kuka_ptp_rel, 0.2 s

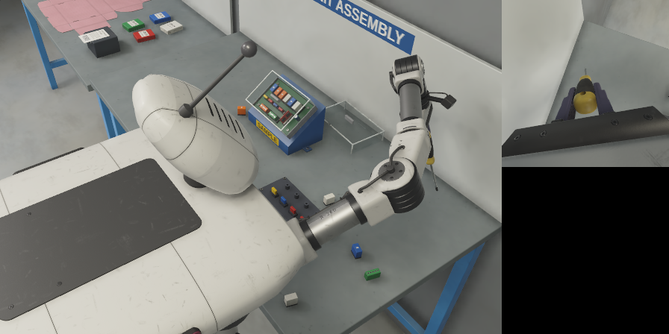R joints 24 116 -93 70 -88 101 100, 866 65 183, 21 -33 -92, -83 -55 1, 31. Torso joints 554. Base. Camera -74 -536 1044, 39 62 -68, 84 -55 -1

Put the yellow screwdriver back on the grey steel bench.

PTP_REL {A1 -7.90, A2 -2.18, A3 -5.98, A4 -12.37, A5 -2.31, A6 4.40, A7 9.00}
GRIP(21.7)
